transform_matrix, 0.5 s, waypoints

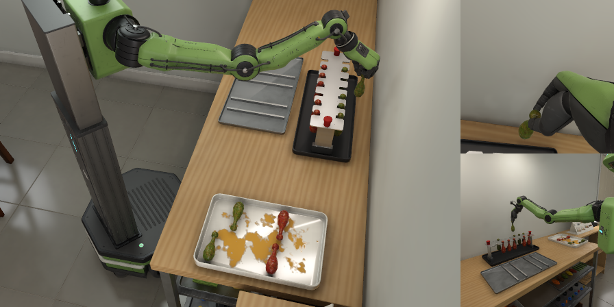R 679 -555 261, 23 9 -97, 46 -89 2, 6, tips 15 32 124, 16 61 126, 7 45 62, -10 43 55. Base. Camera -321 -1317 1200, 36 56 -74, 84 -55 -1
matrix: 0.858 0.461 0.226 0.679 0.452 -0.887 0.094 -0.555 0.244 0.022 -0.969 0.261; gripper: 0.006; thumb: 0.015 0.032 0.124; index: 0.016 0.061 0.126; middle: 0.007 0.045 0.062; ring: -0.010 0.043 0.055
base: 0.000 0.000 0.000

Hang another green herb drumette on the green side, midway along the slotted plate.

matrix: 0.858 0.460 0.227 0.678 0.451 -0.888 0.094 -0.557 0.245 0.022 -0.969 0.262; gripper: 0.000; thumb: 0.016 0.044 0.121; index: 0.017 0.049 0.122
base: 0.000 0.000 0.106
